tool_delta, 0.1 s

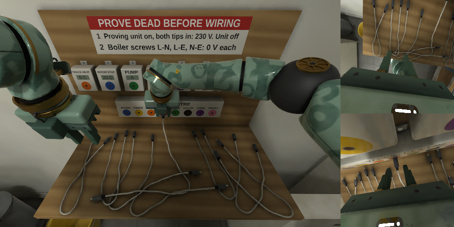R -27 358 442, -1 92 39, 100 1 0, 32. L -193 256 224, 2 98 22, 100 -1 -5, 32. Base. Head 0 39. Camera 592, 0 63 78, 100 0 0

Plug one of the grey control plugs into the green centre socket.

R481520463500497499499 L535530548501516495500 E501500
